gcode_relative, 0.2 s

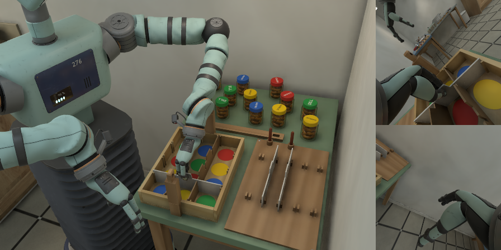R 508 -170 1038, -1 0 -100, 100 0 -1, 81, tips 13 -10 103, 18 89 104, 3 90 105. L 433 86 892, 3 -10 -99, -35 93 -11, 0, tips 13 -33 104, 18 -44 105, 4 -44 105. Base. Camera 949 -384 1624, -56 55 -62, 75 66 -9

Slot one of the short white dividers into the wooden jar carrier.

T2 G91 G1 X1.1 Y0.0 Z-1.4 A0.0 B0.0 C0.0 S0.4
T2 M100 (thumb) -1.9 9.1 2.1
T2 M100 (index) 0.9 -8.0 2.9
T2 M100 (middle) 0.0 -4.1 1.1
